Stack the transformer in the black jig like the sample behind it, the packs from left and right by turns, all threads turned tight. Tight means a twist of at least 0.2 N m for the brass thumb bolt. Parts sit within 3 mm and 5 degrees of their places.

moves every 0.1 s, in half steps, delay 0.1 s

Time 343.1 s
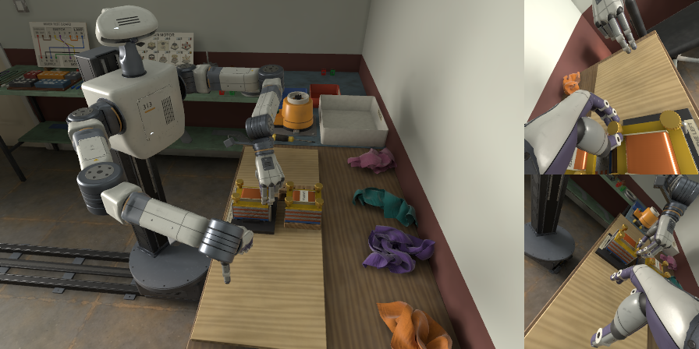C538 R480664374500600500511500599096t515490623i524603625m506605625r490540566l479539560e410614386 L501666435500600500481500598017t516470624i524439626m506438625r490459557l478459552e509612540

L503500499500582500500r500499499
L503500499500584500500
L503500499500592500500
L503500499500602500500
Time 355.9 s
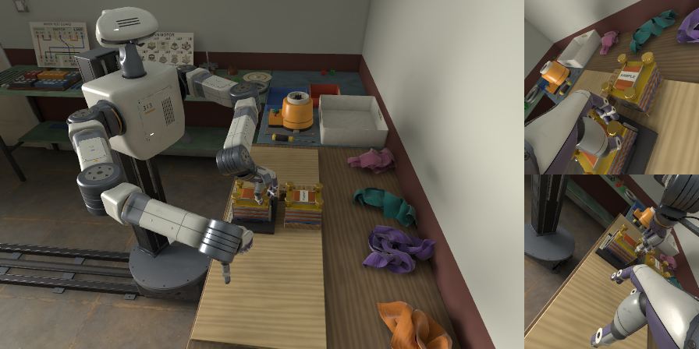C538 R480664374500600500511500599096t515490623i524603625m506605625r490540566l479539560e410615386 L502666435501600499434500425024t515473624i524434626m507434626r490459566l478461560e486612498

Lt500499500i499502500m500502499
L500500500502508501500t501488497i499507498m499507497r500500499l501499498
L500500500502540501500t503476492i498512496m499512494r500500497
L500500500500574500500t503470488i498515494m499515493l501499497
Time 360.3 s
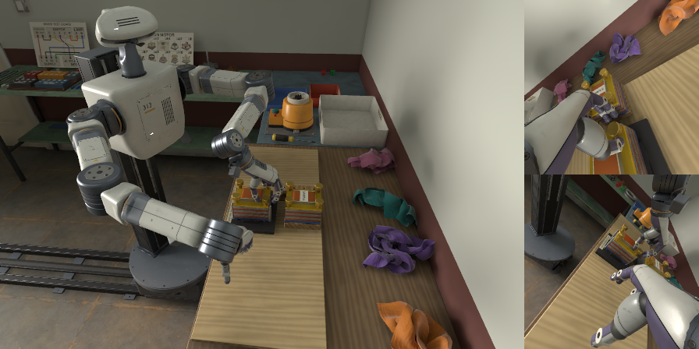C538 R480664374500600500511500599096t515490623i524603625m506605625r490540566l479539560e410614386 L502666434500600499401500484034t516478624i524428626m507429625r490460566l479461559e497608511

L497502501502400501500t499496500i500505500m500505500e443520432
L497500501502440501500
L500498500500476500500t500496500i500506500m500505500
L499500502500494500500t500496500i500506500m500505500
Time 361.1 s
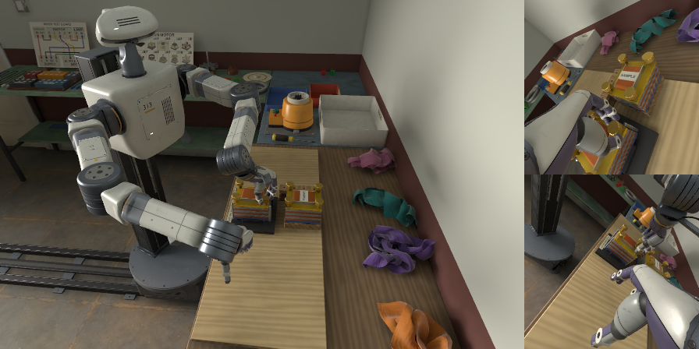C538 R480664374500600500511500599096t515490623i524603625m506605625r490540566l479539560e410614386 L502666435500600500434500425021t515472625i524437626m507436626r490460566l478461560e486612498

Lt503475491i498513495m499512494r500500497
L498500499500514500500t504470488i498515494m499514493l501500497
L500500500500548500500t503470488i498517494m500515493r500500497l501500497
L500500500500578500500i497517494r500500497e541470550
L502500501500592500500l500500498e549476562
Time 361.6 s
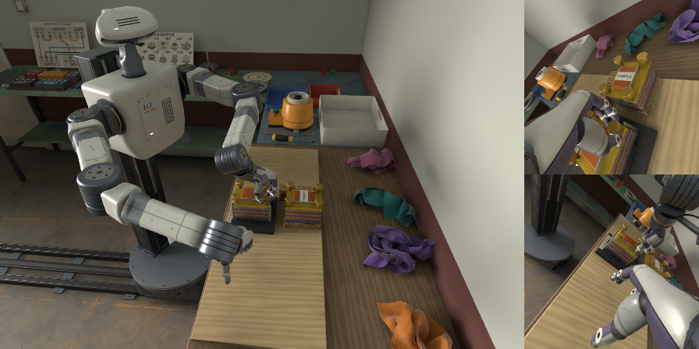C538 R480664374500600500511500599096t515490623i524603625m506605625r490540566l479539560e410614386 L502667435500600500419500441017t517469624i525438625m506437625r490460562l479461556e491610503

L501500498500594500500m499515494r500500497l500500498
L501500498500596500500
L501500498500586500500t500471488m499514494r500499497l500499498e543504570
L501500498500562500500
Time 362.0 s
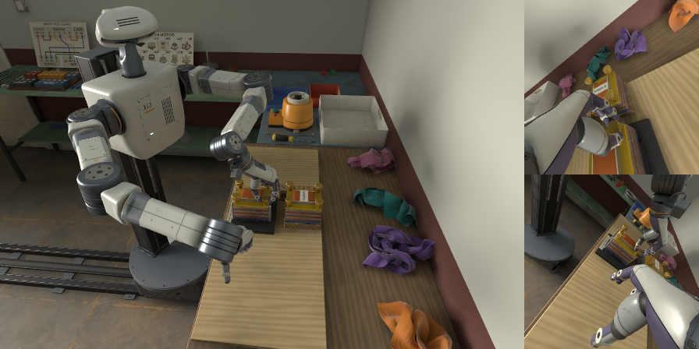C538 R480664374500600500511500599096t515490623i524603625m506605625r490540566l479539560e410614386 L502667435500600500400500504017t519470624i524438625m506439625r490460559l479460554e500608517

L499500497500542500500
L499500497498534499500t497471488r500499498l500499498
L499500497499532502500
L499500497499532502500
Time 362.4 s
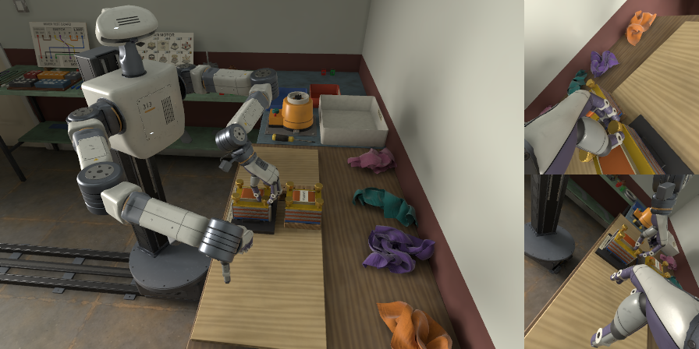C538 R480664374500600500511500599096t515490623i524603625m506605625r490540566l479539560e410614386 L502667435501600500405501531016t519470624i524438625m505439625r490459558l479459553e503609522

L499500497500530500500t495471488r499499499l500499499
L499500497500532500500e509496524
L499500497500532500500
L499500497500532500500
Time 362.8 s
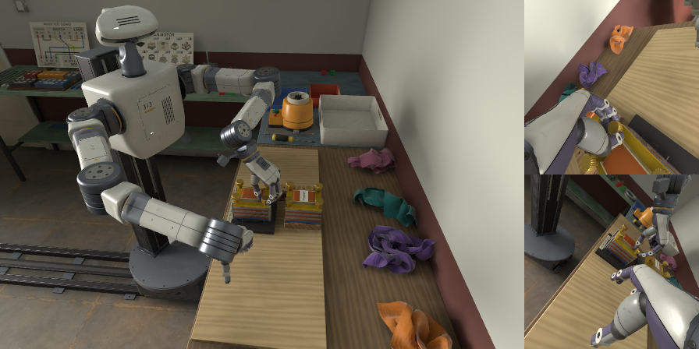C538 R480664374500600500511500599096t515490623i524603625m506605625r490540566l479539560e410614386 L502667435500600500414500551016t519470624i524438625m505439625r490458556l478458551e505609527

L499500497500532500500
L499500497499532502500t494471488m500512494r500499500
L499500497499532502500
L499500497500532500500e505498518
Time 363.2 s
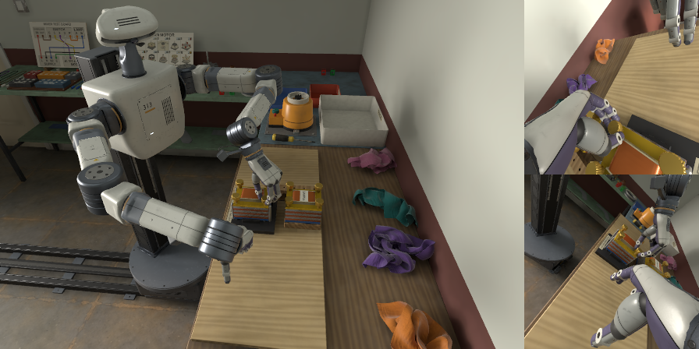C538 R480664374500600500511500599096t515490623i524603625m506605625r490540566l479539560e410614386 L502667435500600500430500571016t519470624i524438625m505439625r490457556l478458551e507610534

L499500497500532500500t492471488
L499500497500532500500
L499500497499532502500
L499500497499532502500
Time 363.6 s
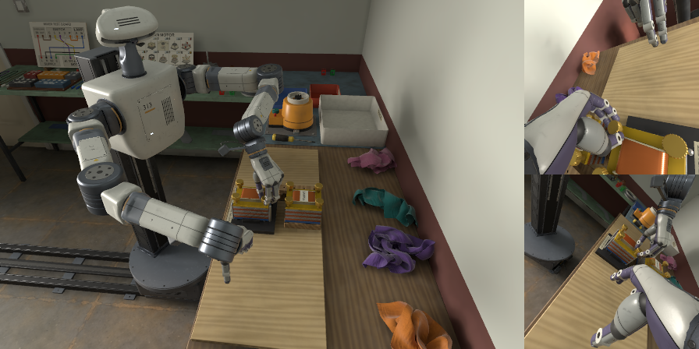C538 R480664374500600500511500599096t515490623i524603625m506605625r490540566l479539560e410614386 L502667435500600500445500583017t518470624i524438625m505439625r490457556l478458551e508610536

L499500497500532500500
L500500500500494500500t491471488
hold
hold
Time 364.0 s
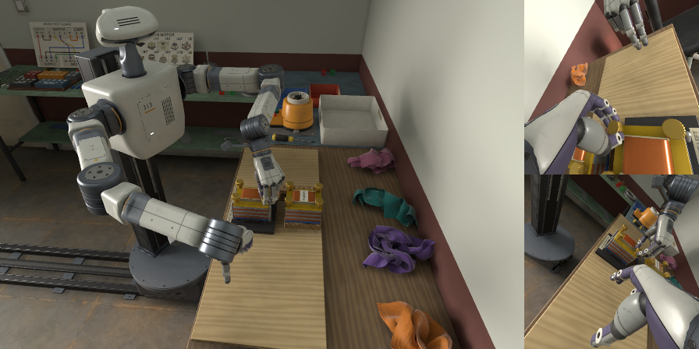C538 R480664374500600500511500599096t515490623i524603625m506605625r490540566l479539560e410614386 L502667435500600499453501588017t517470624i524438625m505439625r490457556l478458551e508611538

hold
hold
L500500500500528500500
L501500498500550500500t492471487i497516494
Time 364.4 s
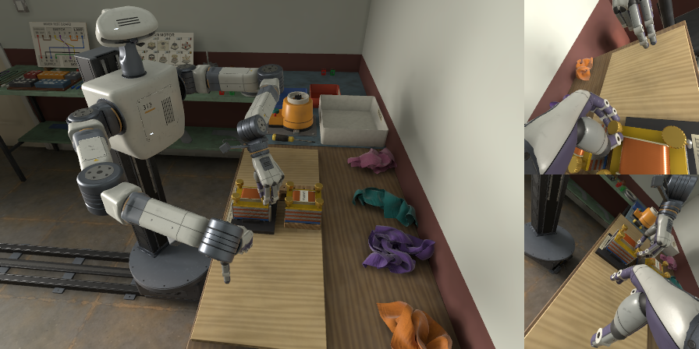C538 R480664374500600500511500599096t515490623i524603625m506605625r490540566l479539560e410614386 L502667435500600500457500590017t517470624i524438625m505439625r490457556l478458551e508611539

L503500499500542500500
hold
L500500500
hold
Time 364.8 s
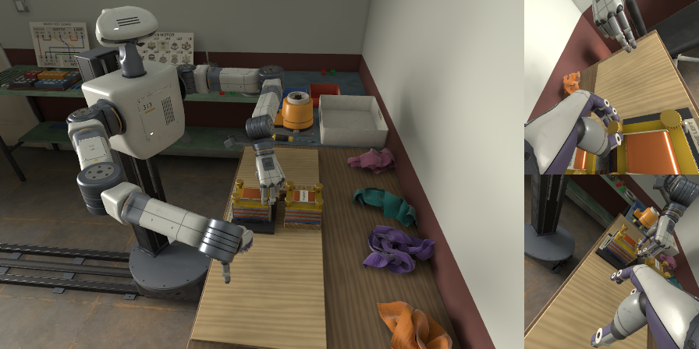C538 R480664374500600500511500599096t515490623i524603625m506605625r490540566l479539560e410614386 L502667435500600500473500596017t517470624i524438625m505439625r490457556l478458551e509613540

L500500500500504500500t491471487m501512495
L500500500500518500500
L500500500500530500500e501502507
L500500500500524500500
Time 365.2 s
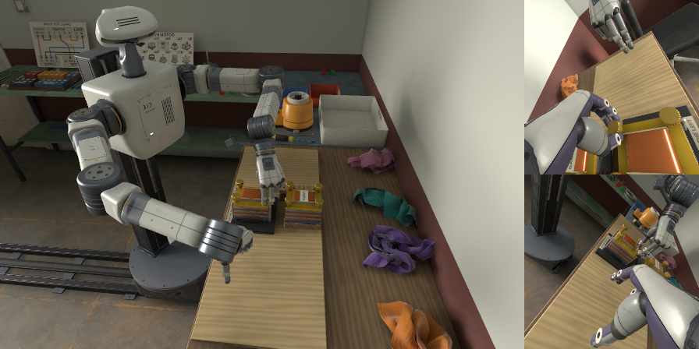C538 R480664374500600500511500599096t515490623i524603625m506605625r490540566l479539560e410614386 L502667435500600500480500598017t517470624i524438625m506439625r490457556l478458551e509613541

hold
Lt490471487m500511495
hold
Lt497479493i498512496m500508497
Lt497492498i499504499m500503499
Lt500501500i500499500m500499500
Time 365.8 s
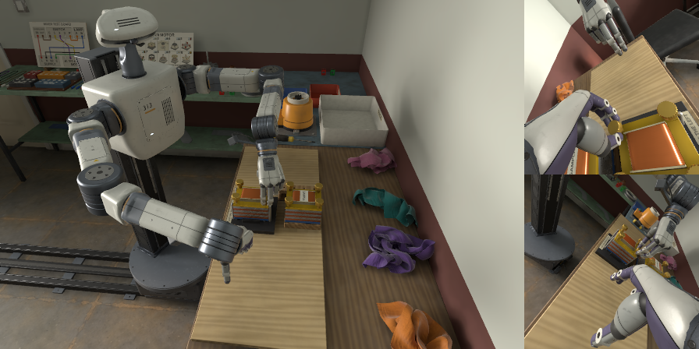C538 R480664374500600500511500599096t515490623i524603625m506605625r490540566l479539560e410615386 L502667435500600500487500599018t517470624i525438626m506439625r490457556l478458551e509613541

Lt499503500i500497500m500497500
Lt499505500i500495500m500495500
Lt498508500i500491500m500490500r500502504l501502503
Lt498506500i499493500m501491500r500501504l500501503
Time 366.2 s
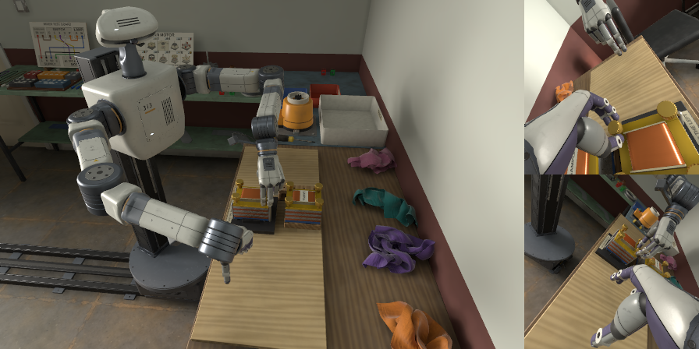C538 R480664374500600500511500599096t515490623i524603625m506605625r490540566l479539560e410615386 L502667435500600500488500599028t516476624i524432626m506433625r490458556l478458551e509613541

Lt499503500i499496500m501495500r500502507l501502506
Lt499500500l500501504
Lt500499500i500501500m500501500r500500504
Lr500500502l500500502
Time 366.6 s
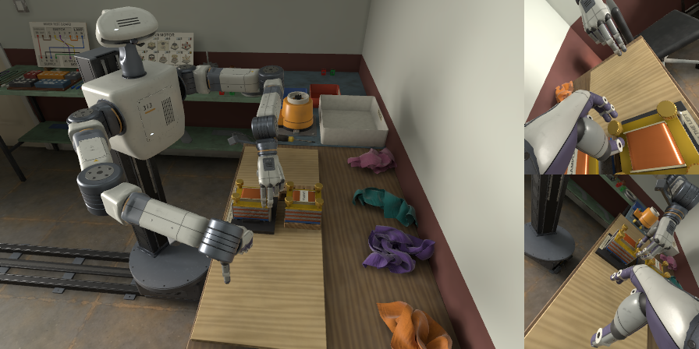C538 R480664374500600500511500599096t515490623i524603625m506605625r490540566l479539560e410615386 L502667435500600500488500599036t515479624i524428626m507428625r490459563l478460557e509613541

Lr500500502
L500496500l501500502
L499484502500498500500r500500502
L500470504500492500500
L500474509500470500500
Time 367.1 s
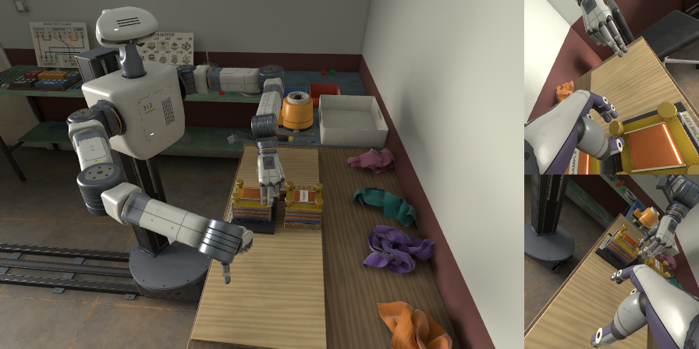C538 R480664374500600500511500599096t515490623i524603625m506605625r490540566l479539560e410615386 L502665435500600500487500599034t515478624i524429626m506429625r490459566l479460559e509612541

L501488512500446500500
L501496518500424500500
L503498521500410500500e492472474
L502498525500400500500e488474459
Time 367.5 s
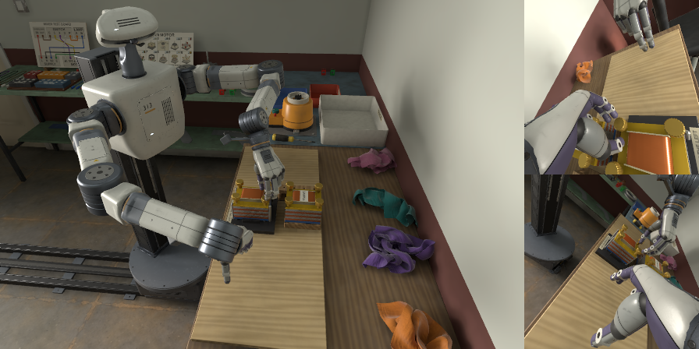C538 R480664374500600500511500599096t515490623i524603625m506605625r490540566l479539560e410615386 L502662438500600500448500585034t515478624i524429626m506429625r490459566l479460559e508608541

L502496525500396500500e483478446
L501498527502394501500e479488435
L504498526502394501500e476496432
L504498526502394501500e474504431
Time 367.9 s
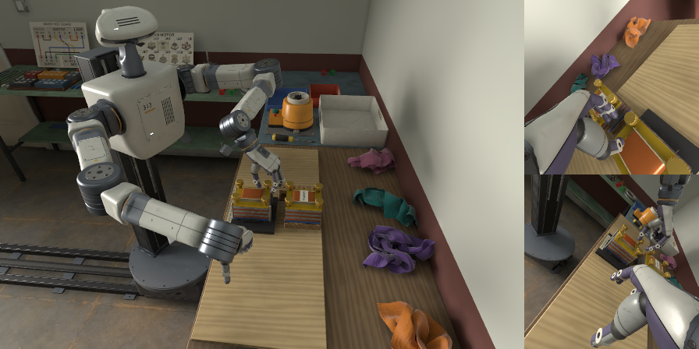C538 R480664374500600500511500599096t515490623i524603625m506605625r490540566l479539560e410614386 L503661443500600499404500529034t515478624i524429626m506429625r490459566l479460559e506604532

L501500527502394501500e469490433
L501500527502396501500e461460436
L501498527502398501500e454436442
L502496525502402501500e455444449
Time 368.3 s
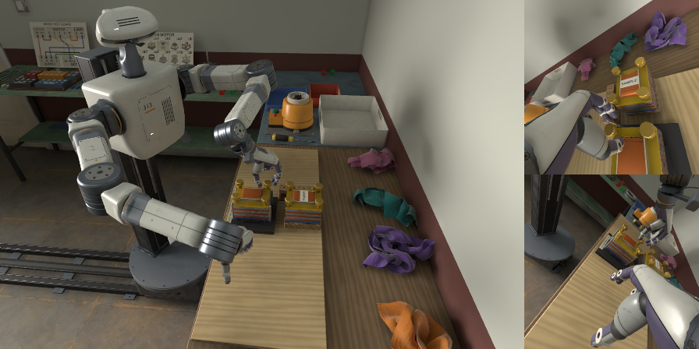C538 R480664374500600500511500599096t515490623i524603625m506605625r490540566l479539560e410615386 L503661450500600499414500448034t515478624i524429626m506429625r490459566l479460559e497597516

L503494523502412501500e462458458
L503498517502430501500e475482473
L503498512500448500500
L499500506500472500500
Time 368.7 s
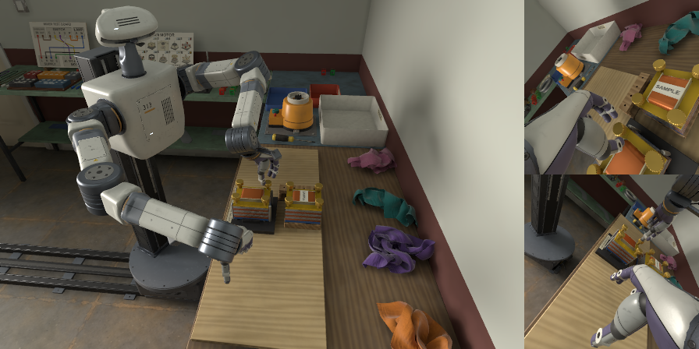C538 R480664374500600500511500599096t515490623i524603625m506605625r490540566l479539560e410614386 L504660453500600500449500414034t515478624i524429626m506429625r490459566l479460559e492592511

L499500502
hold
hold
L500510500501500503500
L500520500
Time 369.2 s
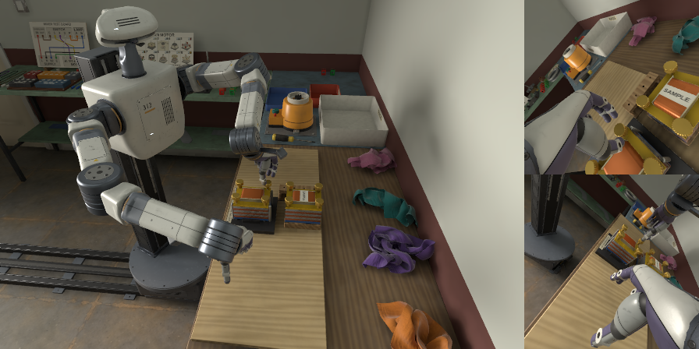C538 R480664374500600500511500599096t515490623i524603625m506605625r490540566l479539560e410614386 L504660454501600500456500410034t515478624i524429626m506429625r490459566l479460559e492593510

L500526500
L500526500e506524496
L500516500
L500506500
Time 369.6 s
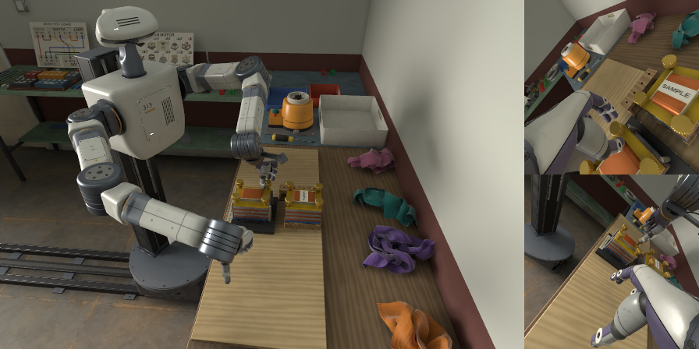C538 R480664374500600500511500599096t515490623i524603625m506605625r490540566l479539560e410614386 L504665454499600500456500410034t515478624i524429626m506429625r490459566l479460559e493596509

hold
Lt500495500i500506500m500505500
hold
Li500507500m500505500
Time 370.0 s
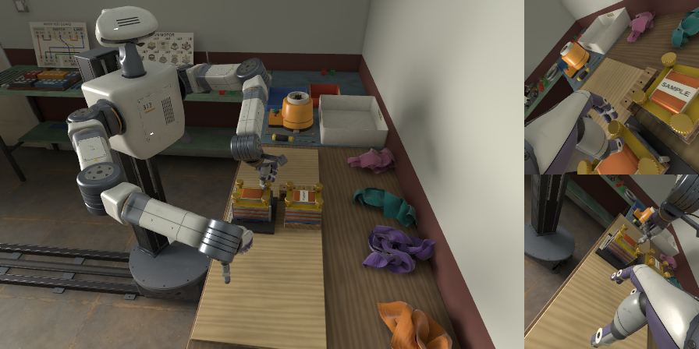C538 R480664374500600500511500599096t515490623i524603625m506605625r490540566l479539560e410614386 L504666454499600500456500410027t515475624i524433626m506432625r490459566l479460559e493597509

Lt500496500i500507499m500505500
Lt500496500i500507499m500505500
Li500501499m500505500
Lt500501500m500502500
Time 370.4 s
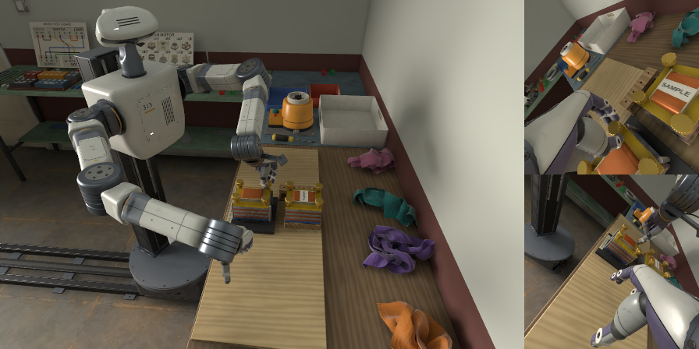C538 R480664374500600500511500599096t515490623i524603625m506605625r490540566l479539560e410614386 L504666454499600500456500410022t515473625i524436625m506437626r490459566l479460559e493597509

Lt501489497i498507498m500504498r500500499
Lt502478492i498513496m499509495r500500497l500500497
Lt502477492m499510495
Lt501479493r500500497
Li498513496r500500497l501499498
L500500500l501499498
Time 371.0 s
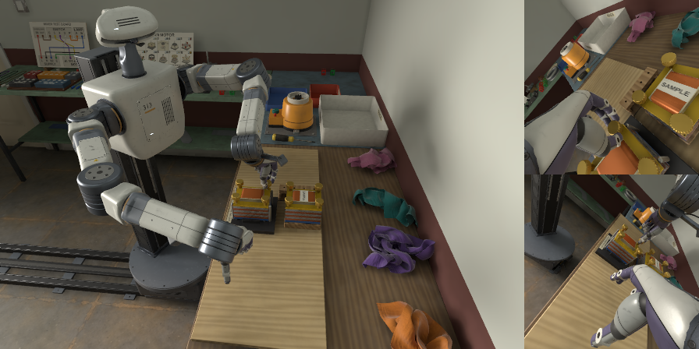C538 R480664374500600500511500599096t515490623i524603625m506605625r490540566l479539560e410614386 L504666454499600500456500410018t515470624i524438625m506438625r490459562l479460556e493597509

Lr500500497l501499498
hold
L498500499500508500500t502478493m500510496r500499497l500500498
L500500500500546500500t502477492i497513496l500500498
L500500500500588500500r500499497
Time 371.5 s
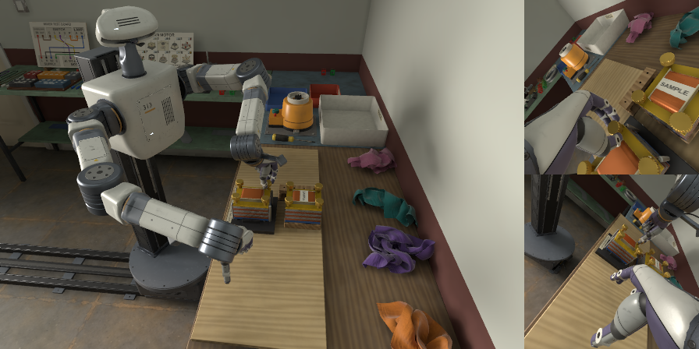C538 R480664374500600500511500599096t515490623i524603625m506605625r490540566l479539560e410614386 L504666454500600500451500413018t515470624i525438625m506438625r490459559l479459553e493597509

L500500500499610502500t502475491i497515495m500512495l500499498e524460559
L500500500499614502500t503474490r500499498
L500500500500616500500t503471489i497517494m500514494e530470579
L500500500498616499500t503471488r499499499
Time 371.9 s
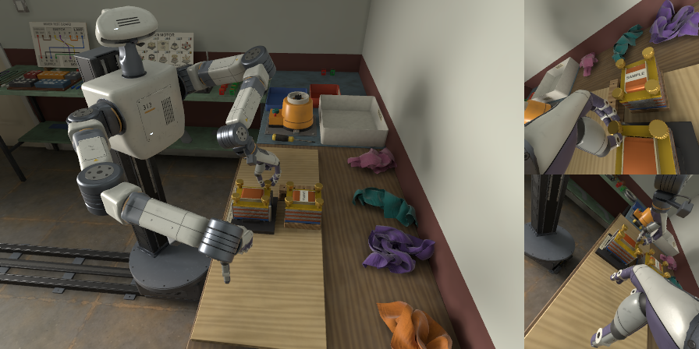C538 R480664374500600500511500599096t515490623i524603625m506605625r490540566l479539560e410614386 L504666454499600500404499471017t515470624i524438626m506438625r490458556l478458551e497590520

L500500500499616502500e531490596
L498500499499616502500i497516494m499513494
L498502499500614500500t503474490i497515495m499512495e524506597
L498502499497612501500t503475491i497514495m499511495
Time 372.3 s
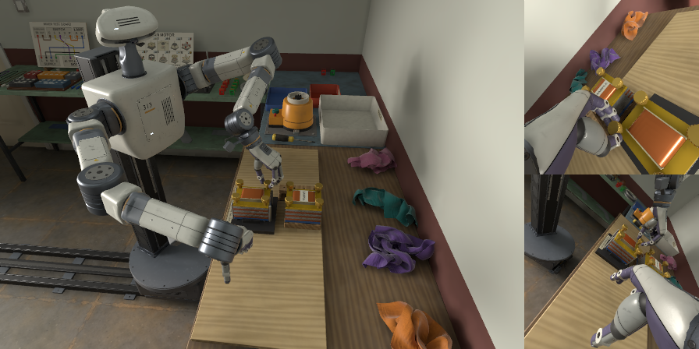C538 R480664374500600500511500599096t515490623i524603625m506605625r490540566l479539560e410614386 L504666454500600501414499551017t515470624i524438626m506438625r490457556l478458551e504588539

L500500500499598502500t503474490i497515494m500512494e509504566
L500502500499584502500t504471489i497517494m500514494e504500544
L498502499500574500500
L498500499499570502500t504471488m499513494
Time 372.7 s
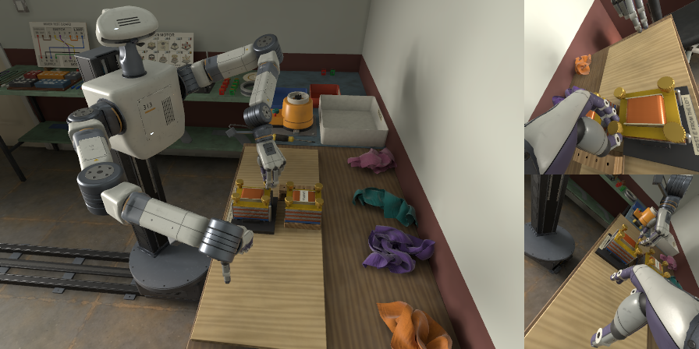C538 R480664374500600500511500599096t515490623i524603625m506605625r490540566l479539560e410614386 L504666454500600501465499594017t515470624i524438626m507438625r489457556l478458551e506589553

L498500499497568501500e516558523
L500500500498570499500
L500500500500572500500t503473490i498515495m500512495
L500500500500578500500t503472489i498516494m500512494
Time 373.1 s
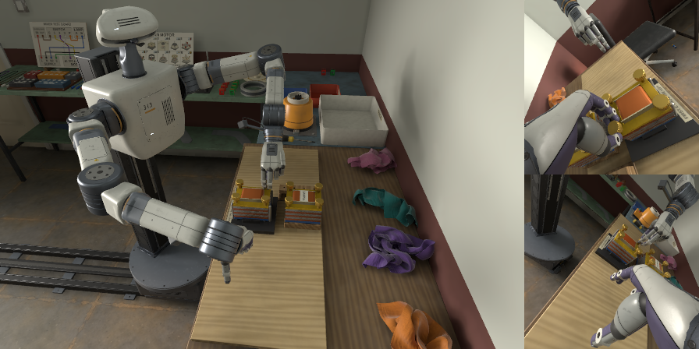C538 R480664374500600500511500599096t515490623i524603625m506605625r490540566l479539560e410615386 L504666454500600500513500599017t515470624i524438626m506438625r489457556l478458551e509599557

L498502499500584500500
L498502499500594500500
L500502500500606500500t503471488m499513494e493542420
L500500500498614499500
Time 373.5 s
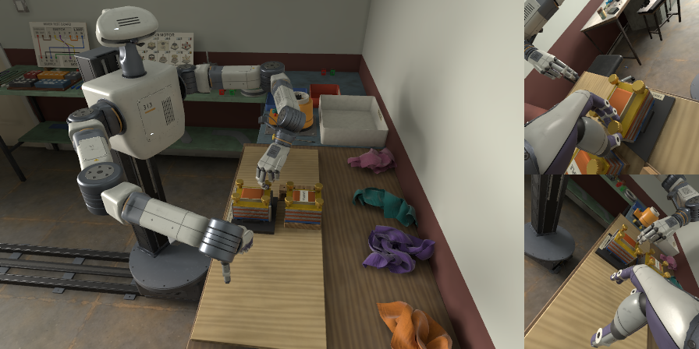C538 R480664374500600500511500599096t515490623i524603625m506605625r490540566l479539560e410614386 L504666454499600500568500573017t515470624i525439626m506438625r489457556l478458551e510612551

L498500499498616499500e475510385
L498502499500616500500
L498500499501618498500
Re502500501 L498500499501614498500e451490392
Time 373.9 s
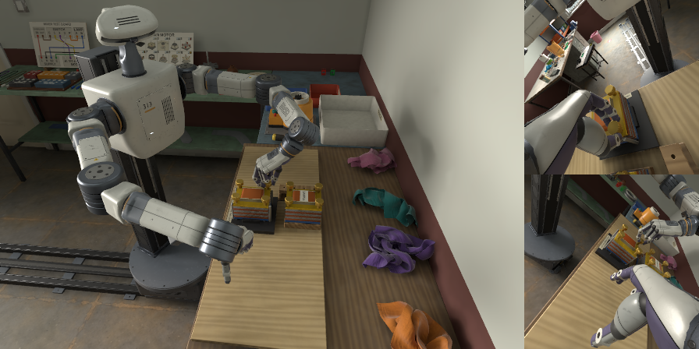C538 R480664374500600500511500599096t515490623i524603625m506605625r490540566l479539560e410614386 L504666454498600499600502500017t515470624i525439626m506438625r489457556l478458551e506616529

L498500499501608498500e449476409
L498500499501564498500t502483495i498509497m500507497e468470450
L498500499502482496500t500498500i500501500m500501500
L500500500502416496500t499502500i500498500m500497500e535494567
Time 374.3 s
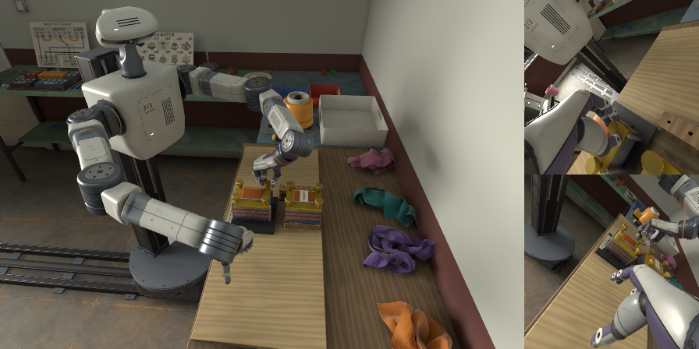C538 R480664374500600500511500599096t515490623i524603625m506605625r490540566l479539560e410614386 L504666453498600500584502446018t516471624i525438626m506439625r489457556l478458551e497613512

L502502501501388498500t499503500i500496500m500495500
L502502501501386498500t500507499i500490499m500490500r500501502l500501501e547498614
L502500501501384498500i499490499r500501504l500502504e541488618
L501498503500382500500t500504500i499494500m500495501l500501503
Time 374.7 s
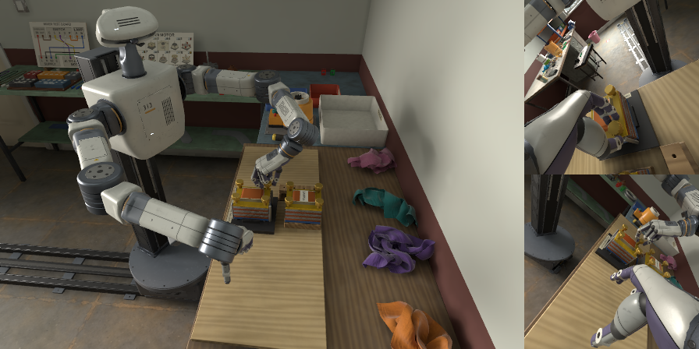C538 R480664374500600500511500599096t515490623i524603625m506605625r490540566l479539560e410614386 L503666453500600501596500530033t515478624i525430625m506430625r490458558l478459552e507612534

L501498503500384500500t500500501r500501506l501501505e520470615
L502500501498388499500
L502500501498400499500t500499500r500501505l500500503e499438570
L500500500498408499500l500500502
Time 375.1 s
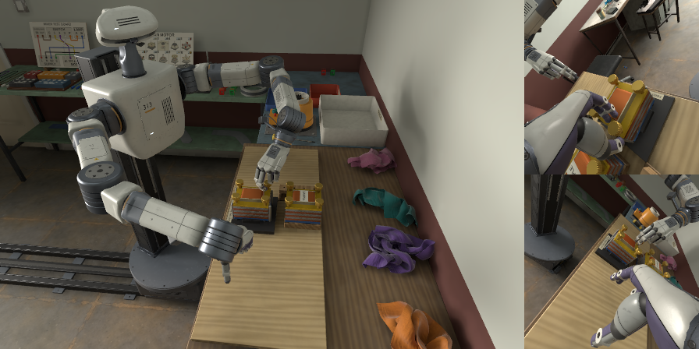C538 R480664374500600500511500599096t515490623i524603625m506605625r490540566l479539560e410614386 L504666453499600501554500584035t515478625i524428625m506429626r490459563l479460557e510607549

L500498500498420499500l500500502e481410518
L498498499498434499500r500500501e472400494
L500500500500442500500
L500500500500442500500l501501501
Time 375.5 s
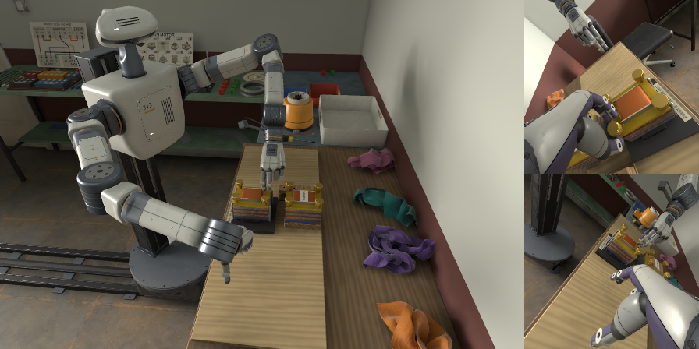C538 R480664374500600500511500599096t515490623i524603625m506605625r490540566l479539560e410614386 L504666453500600500504500600035t515478624i524428625m506429626r490460566l478460559e506589554

L499500502502444501500e445404446
L499498502502448501500e459436459
L500500500502448501500e485480480
L503500499500448500500e507512494
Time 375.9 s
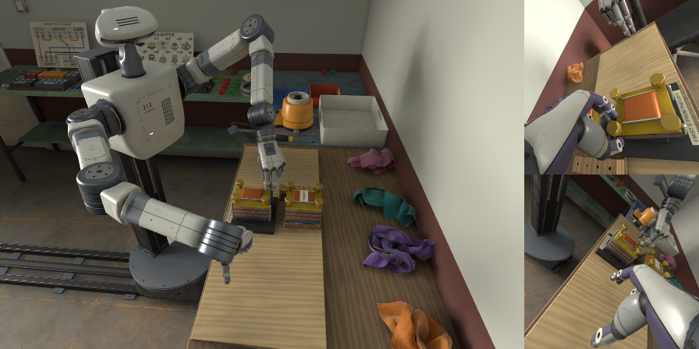C538 R479664374500600500511500599096t515490623i524603625m506605625r490540566l479539560e410614386 L503666454499600501466499594035t515478624i524428625m506429626r490460566l479461560e497571545

L501502498500442500500e521534498
L501500498500420500500e522544481
L500500500500396500500
L501498498501386498500
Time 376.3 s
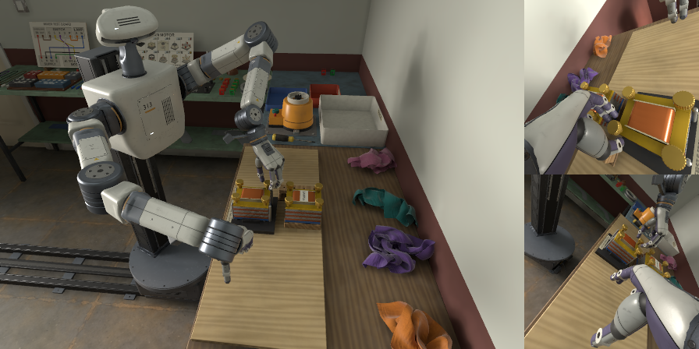C538 R480664374500600500511500599096t515490623i524603625m506605625r490540566l479539560e410614386 L504666454499600500426499567035t515478624i524428625m506429626r490460566l479461560e500577543

L499498497501384498500e489534414
L496502498503386499500e495556419
L499504502502384501500
L500502500502386501500
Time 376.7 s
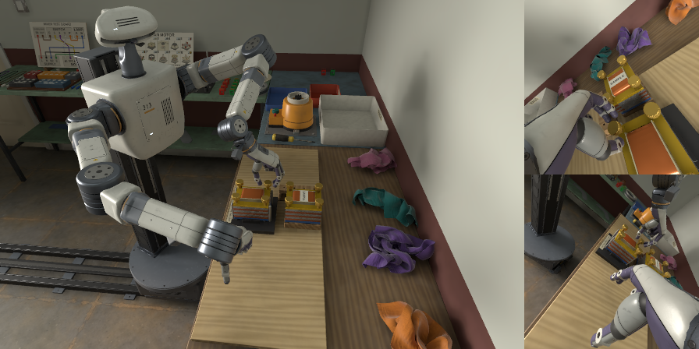C538 R480664374500600500511500599096t515490623i524603625m506605625r490540566l479539560e410614386 L504666454500600500402500481035t515478624i524428625m506429626r490460566l479461560e497585523

L498500499502384501500e471534423
L498500499502384501500
L498500499502398501500t500495500i499506500m500506500
L500502500500436500500e496542474
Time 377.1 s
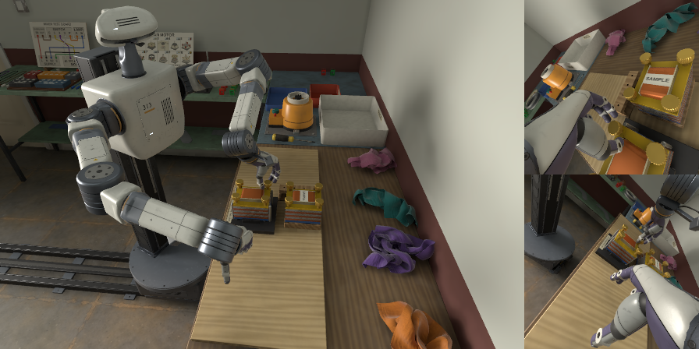C538 R479664374500600500511500599096t515490623i524603625m506605625r490540566l479539560e410614386 L504666453500600500438500421035t515478624i524428625m506429626r490460566l479461560e493591512

L500502500500472500500i500506500m500506500
Lt500496500i500506500m500506500
Lt500496500i500505500m500506500
L500500500i500506499m500503499
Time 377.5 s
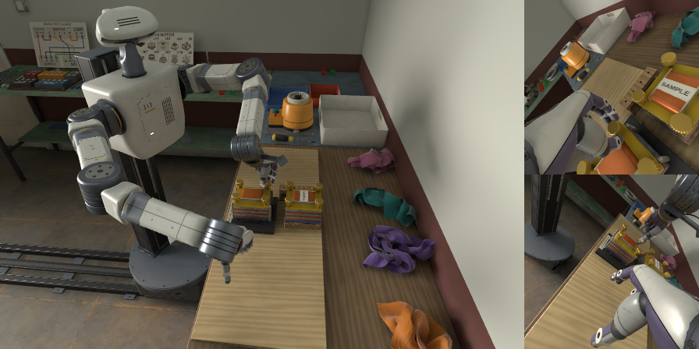C538 R480664374500600500511500599096t515490623i524603625m506605625r490540566l479539560e410614386 L504666454499600500455500410021t515472624i524436626m506436626r490460566l479461560e493597509

Lt500499499i500503499m500503498
L500500500500514500500t501487496i499508497m500508496r500500498l500499498
L500500500500554500500t503475491i498512495m500513494r500500497l501500497
L501500498500594500500t503470488i497515494m500515493
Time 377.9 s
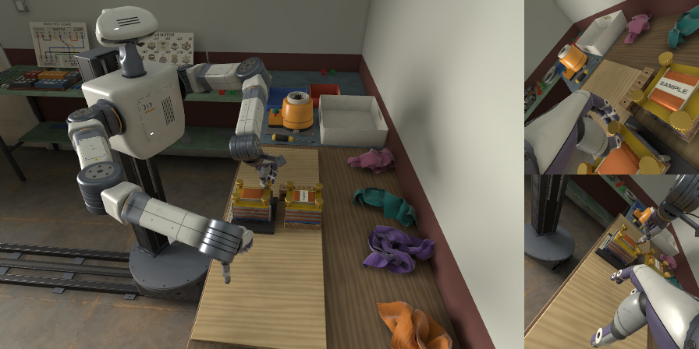C538 R480664374500600500511500599096t515490623i524603625m506605625r490540566l479539560e410614386 L504666454499600500449500414019t515471624i524438625m506438625r490460565l479461559e493596509

L500498500498612499500t503471489i497515495r500500497l501500497
L500498500497616501500r500500497e529464572
L501498498499614502500l500500498
L501500498500616500500r500500497l500500498e530480588
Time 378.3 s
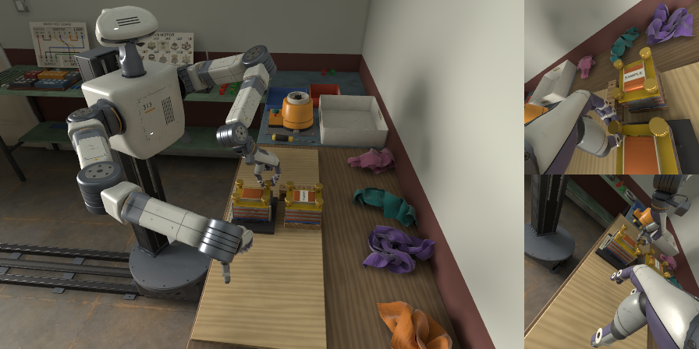C538 R480664374500600500511500599096t515490623i524603625m506605625r490540566l479539560e410614386 L504666454499600500403499476018t516470624i524438625m507438625r490460561l479461555e498590521

L498500499500614500500
L498500499500616500500r500499497l500499498e529502601
L498500499499614502500
L498500499497612501500e517514587
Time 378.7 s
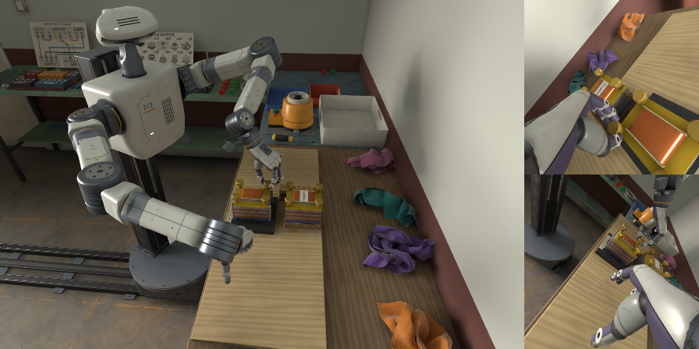C538 R480664374500600500511500599096t515490623i524603625m506605625r490540566l479539560e410614386 L504666454500600501416499554017t516470624i524438625m507438625r490460559l479460553e504588540

L498500499497596501500r500499498l500499498e508500561
L498500499499580502500
L498500499499572502500
L498500499499570502500r500498499l500499500
